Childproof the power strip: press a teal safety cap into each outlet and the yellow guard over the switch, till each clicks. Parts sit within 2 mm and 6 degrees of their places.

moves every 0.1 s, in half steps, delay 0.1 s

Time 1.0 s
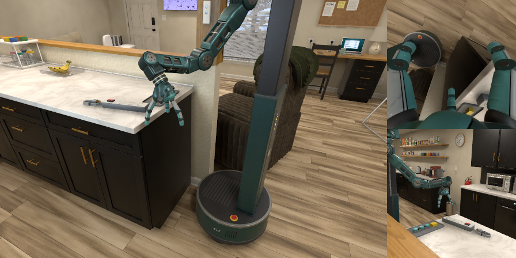C529 R470608461500600500414500551148t500416653i573542653m427542653e510555507

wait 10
B500500502
B500500507
B500500515
B500500523
B500500531
R501500497 B500500538
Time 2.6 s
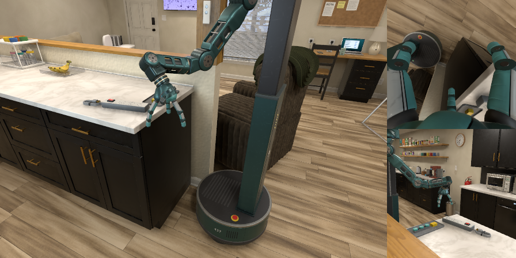C529 R473608458500600500412500548148t500416653i573542653m427542653e511555505

B500500545
R502500499 B500500551
B500500557
B500500562
B500500567
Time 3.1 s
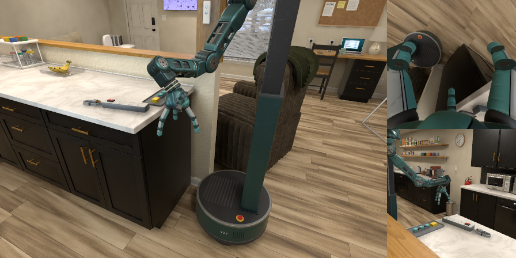C529 R487608441500600500406500533148t500416653i573542653m427542653e516554494

B500500572
R502500499 B500500577
B500500580
B500500583
B500500585
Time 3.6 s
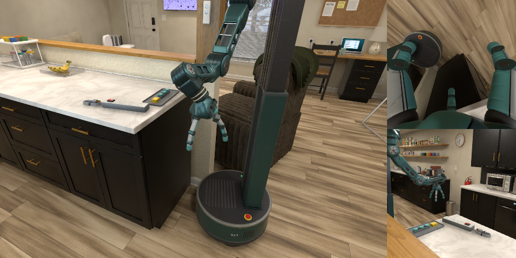C529 R513608421500600500400500507148t500416653i573542653m427542653e527554480

B500500587
B500500588
B500500589
B500500589
B500500587
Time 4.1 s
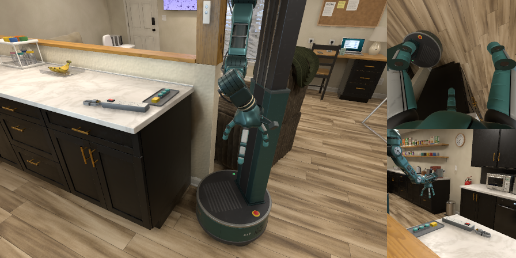C529 R549608407500600500403500476148t500416653i573542653m427542653e545554468

B500500585
B500500583
B500500580
B500500576
B500500571
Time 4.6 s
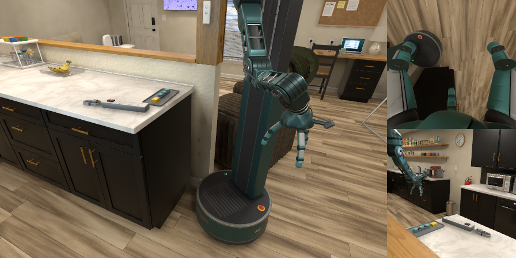C529 R588608405500600500415500448148t500416653i573542653m427542653e565554461

B500500566
B500500561
B500500556
B500500550
R497500499 B500500543
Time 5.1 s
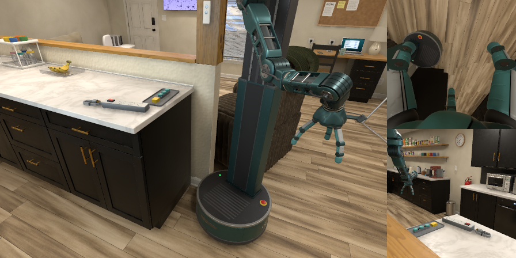C529 R616608412500600500429500429148t500416653i573542653m427542653e581554461

B500500535
B500500528
B500500521
B500500514
R497498499
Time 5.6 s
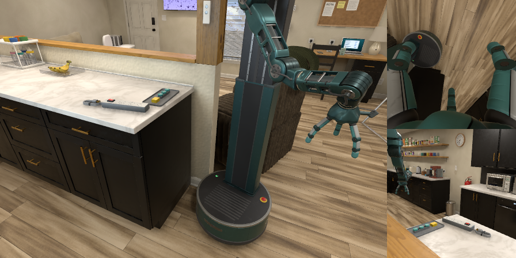C529 R630608417500600500439500421148t500416653i573542653m427542653e589554462

hold
hold
hold
hold
hold
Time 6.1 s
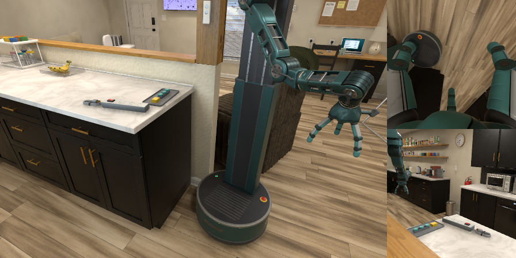C529 R631608418500600500439500421148t500416653i573542653m427542653e590554462

B502500500
B508500500
B518500499
B530500497
B540500496
B549500495
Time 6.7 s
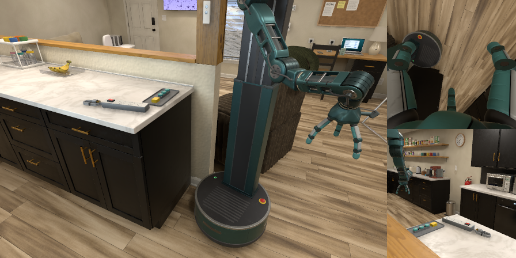C529 R627608413500600500439499421148t500416653i573542653m427542653e586555457

B556500495
B562500494
B566500494
B569499494
B571499494
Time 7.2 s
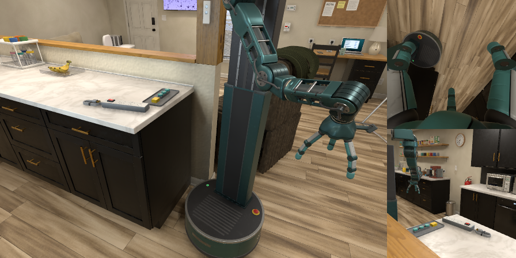C529 R607608388500600500438500422148t500416653i573542653m427542653e566555433

B571500494
B569500496
B565500494
B559499494
B552500495
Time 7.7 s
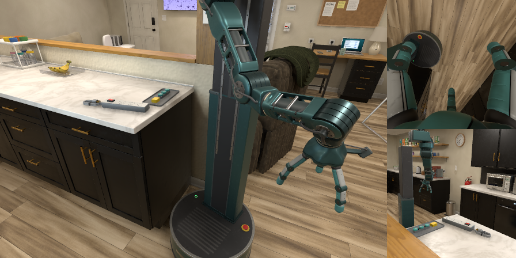C529 R581608359500600500436500423148t500416653i573542653m427542653e542554405

B544500497
B536500498
B526500497
B515500498
B505500498
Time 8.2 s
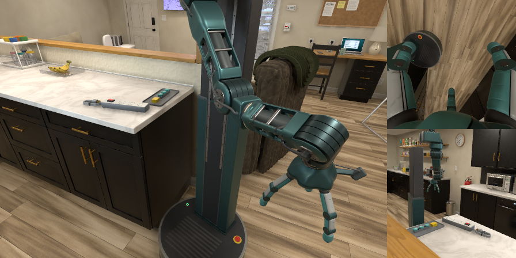C529 R565608341500600500435500424148t500416653i573542653m427542653e527554388

B500500492
B499500481
B500500468
R494500497 B500500457
B500500447
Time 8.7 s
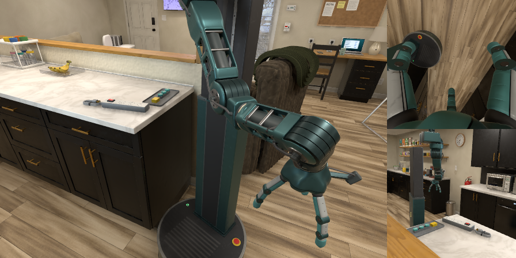C529 R560608339500600500431500427148t500416653i573542653m427542653e523554387

B500500438
B500500430
B500500425
B500500421
B500500419
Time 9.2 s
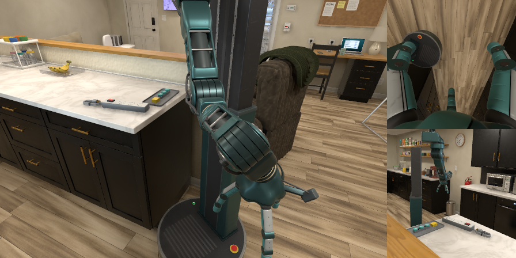C529 R528608331500600500415500447148t500416653i573542653m427542653e503554388

R497500499 B500500418
B500500419
B500500422
B500500427
B500500434
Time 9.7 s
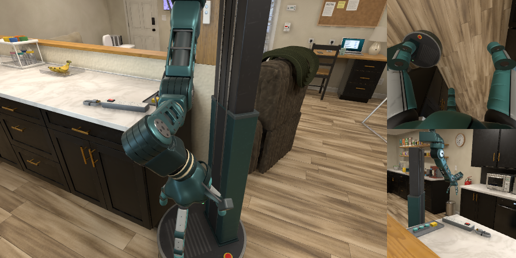C529 R494608332500600500404500471148t500416653i573542653m427542653e487554392

B500500443
B500500453
R502500499 B500500463
B500500474
B500500486
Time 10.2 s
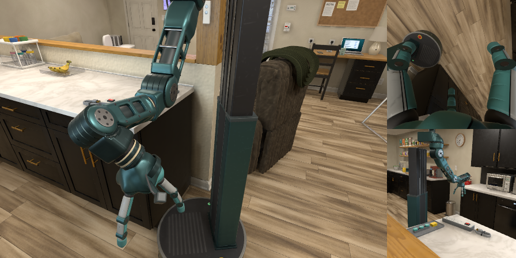C529 R471608339500600500400500490148t500416653i573542653m427542653e476555399

R503500498
hold
hold
hold
hold
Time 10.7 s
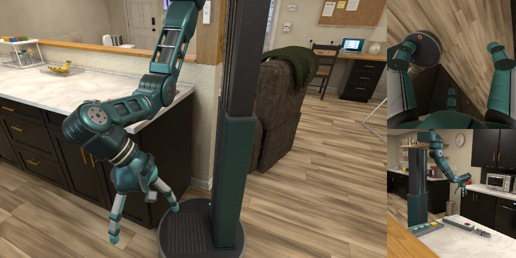C529 R469608340500600500400500493148t500416653i573542653m427542653e475554400

R498500508500506500500t500503500i498499500m502499500
R495502519500514500500t500508500i493496500m507496500
R493504536499526498500t500512500i490494500m510494500
R489506550499534498500t500510500i490494500m510495500
R490506563498538497500t500508500i491495500m509495500
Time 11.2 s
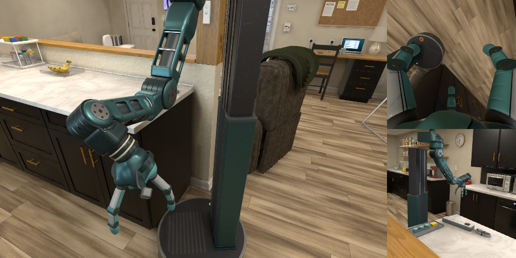C529 R468609345501600500400501506132t500426653i564537653m436537653e475558405

R489504570500538496500t500505500i491495500m509495500
R489504575500540496500t500505500i491495500m509495500
R489504578502540495500t500506500i491495500m509495500
R489504582501540493500t500507500i491495500m509495500
R485504584500540496500t500508500i490494500m510494500
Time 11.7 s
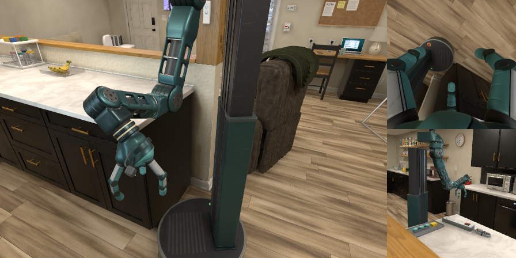C529 R465610363504600498409505540105t500436653i551530653m449530653e478570424

R485502587500540496500t500508500i490494500m510494500
R485500587502538495500t500508500i490494498m510494498
R484500585503538496500t500508499i490494492m510494492
R484498582503540498500t500508500i490494488m510494488
R483498581503540498500t500510499i489494486m511494486
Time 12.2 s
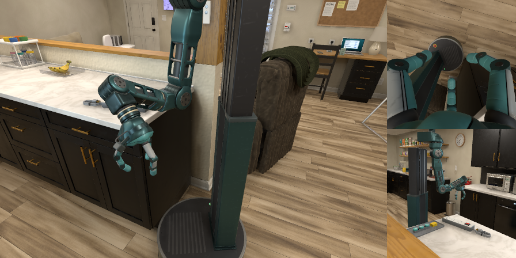C529 R460610386508600496429508570072t500448652i535520648m465520648e485576443

R483496581502540499500t500512493i492495491m508495491
R482496579502540499500t500512489i497498495m503498495
R482494579504540500500t500512486i498499499m502499499
R483494576504538500500t500510491i499499499m501499499
R484494573504538500500t500509499i491495496m509495496
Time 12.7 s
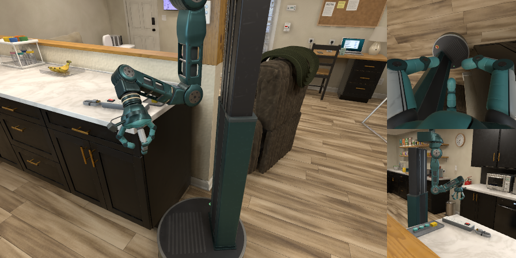C529 R456608406507600495459508591046t500467640i526515637m474515637e496577455

R485494571505540502500t500495505i499499500m501499500
R485492568507540501500t500497500
R487492567507540501500t500500496
R487492567505540502500i498499499m502499499
R490494568505540502500t500510494i488493492m512493492
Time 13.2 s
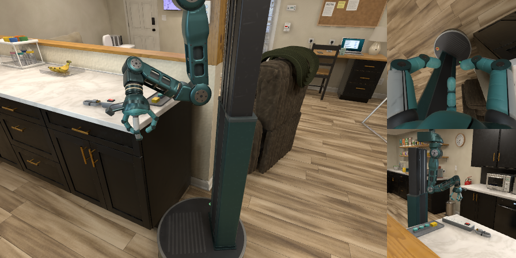C529 R452606424506600496493504600042t500469638i524514636m476514636e506576457

R490494568504540500500t500502499i501501500m499501500
R491494565506540499500
R492492564506538499500
R494492563507538501500
R495494565505540502500t500499500
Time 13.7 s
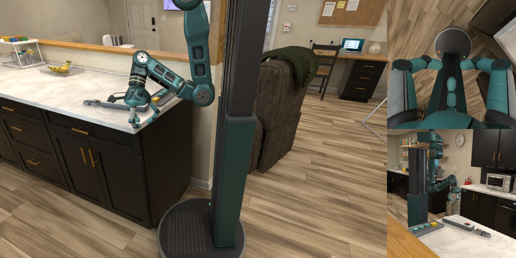C529 R450604442505600498529501596040t500472636i524514636m476514636e510576453

R495494565504540500500
R496494566504540500500
R497494568504540500500
R499496567504540500500
R500496569504540500500
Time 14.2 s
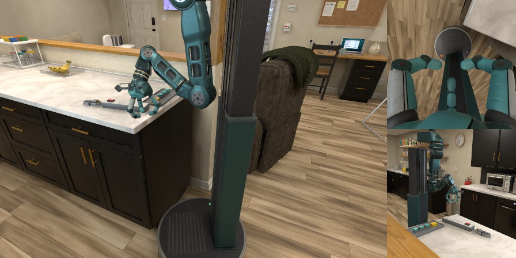C529 R449603459504600499561498579041t500471636i525514636m475514636e509576448

R501496571504540500500
R502496572503540501500
R503496574503538501500
R505498578503538501500
R504498580504540503500
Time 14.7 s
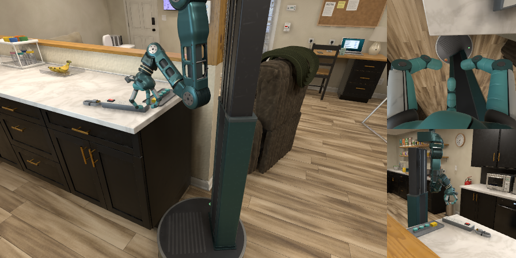C529 R449602478504600499585497553041t500471636i525514636m475514636e503576447

R506498584502540503500
R507498586502540503500
R509500589501540502500
R510500591501540502500
R509502594500540504500
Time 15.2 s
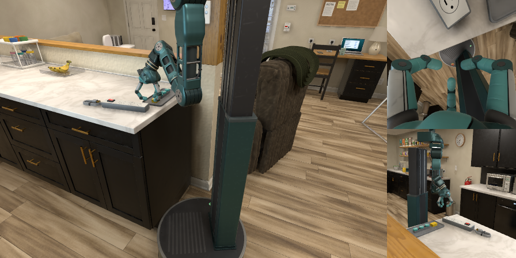C529 R451602500501600499598499519041t500471636i525514636m475514636e496577453

R509502594500540504500
R509502594499538503500
R508502592499538503500
R505506591499540503500
R504508589499540503500
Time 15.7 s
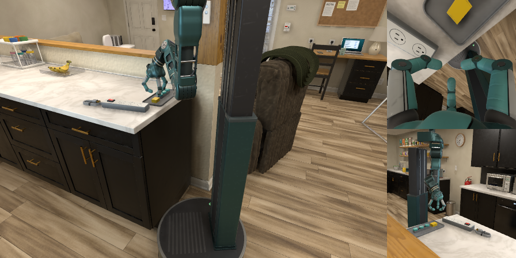C529 R453603525497600498599503483041t500471636i525514636m475514636e491576466

R502510586498540501500
R501510582500540500500
R497514575500540500500
R494516570501540497500
R492518564500538496500
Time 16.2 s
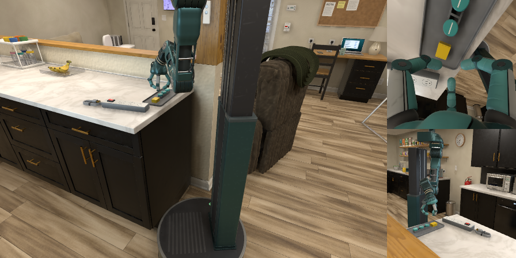C529 R453606546495600497586502449041t500471636i525514636m475514636e488573479

R493518557502534495500
R493518545504530495500
R495516535504524495500
R497512523503518496500
R497506515503512498500
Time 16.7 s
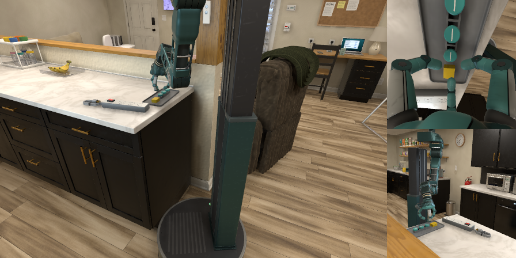C529 R451610559499600498569500428041t500471636i525514636m475514636e485570486

R499504507
R499502503502502499500
hold
R500500500
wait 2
R501512502
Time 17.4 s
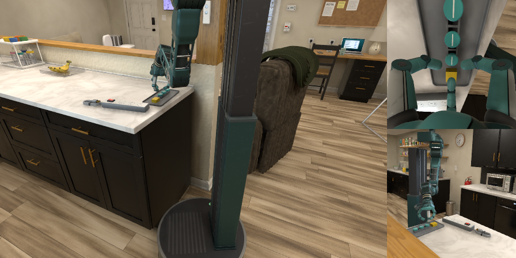C529 R451611560500600500566500425041t500471636i525514636m475514636e484570487

R502526503
R502534503
R501534502
R503528501
R502522499
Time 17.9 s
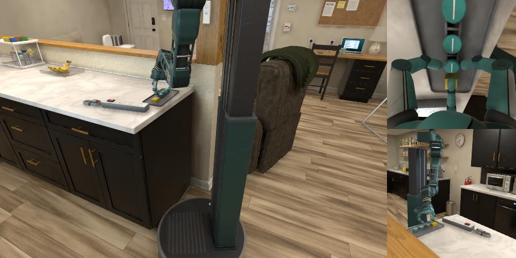C529 R451619561500600500566500425041t500471636i525514636m475514636e484570486

R500512500
hold
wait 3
Rt500506500i496498500m504498500
hold
Ri496498500m504498500
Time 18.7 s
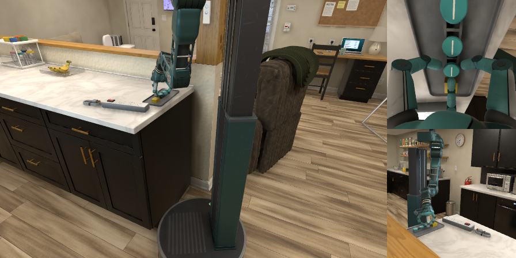C529 R451620561500600500566500425040t500472636i524514636m476514636e484570486

Rt500503500i496498500m504498500
Rt500502500i496498500m504498500
Rt500503500i496498500m504498500
Rt500502498i495497497m505497497
Rt500509493i485492489m515491489
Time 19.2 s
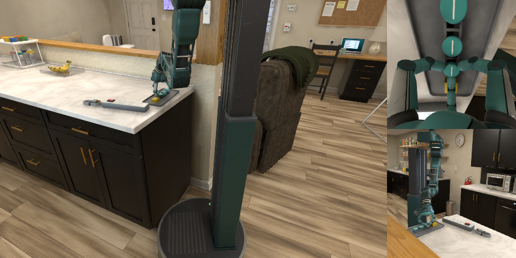C529 R451620561500600500566500425029t500478637i519511637m480511637e484570486

R500500500t500516488i477487480m523487480
Rt500518487i476486478m524486478
R500490500i476486479m524486479
R500472500
R495452496500496500500
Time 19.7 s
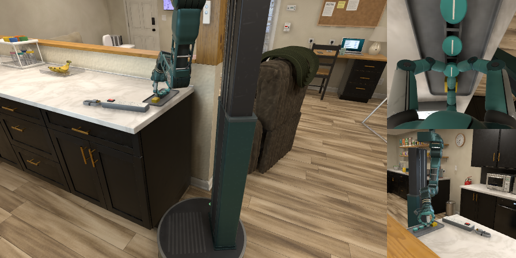C529 R451619561500600500566500425026t500479635i519511635m481511636e484570486

R487434489500486500500
R477438483500474500500
R469456478500466500500
R466476473500462500500
R464488472500462500500
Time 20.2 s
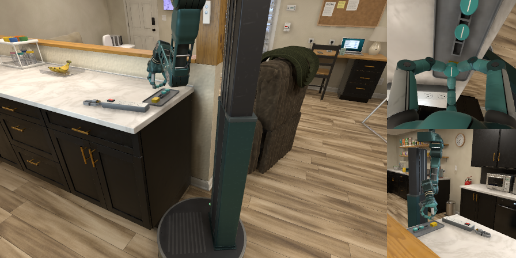C529 R446606557500600500579500439026t500479635i519511635m481511636e483569488

R464496472498462501500
R464498472497462499500
R464500472499462498500
R464500472500462500500
R464500472499462503500
